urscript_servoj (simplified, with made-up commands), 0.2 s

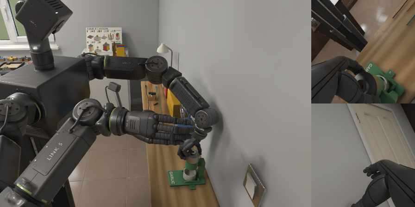R joints 65 58 -46 136 12 -74 129, 540 -182 501, 80 54 -24, 60 -71 38, 81, tips 13 -10 103, 18 89 104, 3 90 105, -11 90 102, -24 88 86. L joints 94 15 -120 58 124 -80 -136, 568 119 135, 31 4 -95, 94 16 31, 51, tips 19 -5 105, 19 -69 105, 4 -69 105, -8 -36 47, -18 -35 43. Torso joints 873. Base. Camera 597 -604 791, -22 84 -50, 97 26 1
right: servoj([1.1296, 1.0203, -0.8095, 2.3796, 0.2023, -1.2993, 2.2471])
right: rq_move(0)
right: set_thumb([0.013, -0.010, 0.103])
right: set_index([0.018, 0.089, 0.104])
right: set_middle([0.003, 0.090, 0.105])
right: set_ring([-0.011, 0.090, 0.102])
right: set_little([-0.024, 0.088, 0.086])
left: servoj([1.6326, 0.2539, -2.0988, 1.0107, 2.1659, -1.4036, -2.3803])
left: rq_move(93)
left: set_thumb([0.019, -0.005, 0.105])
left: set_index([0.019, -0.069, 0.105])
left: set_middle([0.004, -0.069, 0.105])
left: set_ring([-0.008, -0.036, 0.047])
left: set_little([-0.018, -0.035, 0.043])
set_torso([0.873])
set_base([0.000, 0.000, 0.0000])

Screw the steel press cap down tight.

right: servoj([1.1294, 1.0204, -0.8096, 2.3771, 0.2027, -1.2969, 2.2469])
left: servoj([1.6327, 0.2447, -2.1035, 1.0057, 2.1587, -1.4082, -2.3852])
left: rq_move(140)
left: set_thumb([0.015, -0.009, 0.105])
left: set_index([0.019, -0.066, 0.105])
left: set_middle([0.005, -0.067, 0.105])
left: set_ring([-0.009, -0.035, 0.047])
set_base([0.000, 0.000, -0.0001])
